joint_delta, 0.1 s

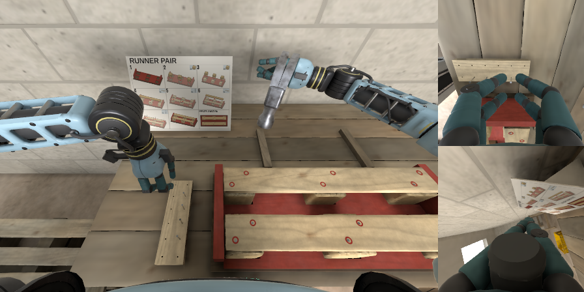R joints 90 54 -94 77 8 41 -80, 643 -147 262, 44 90 2, -28 16 -95, 0, tips 19 21 128, 19 30 141, -19 9 139, -19 -10 139. L joints 106 57 -96 136 -78 86 79, 327 145 107, 0 -6 -100, 100 0 0, 13, tips 19 15 131, 19 -14 131, -19 -14 131, -19 15 131. Torso joints 607. Base. Head 0 50. Camera 131 0 490, 63 0 -77, 0 -100 0

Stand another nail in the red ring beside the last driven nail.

R513501487502496498533500t500532467i500441479m500493498r500500500 L446465457501414452534501t500500499i500499500m500500500r500500500 B500500500 E500500
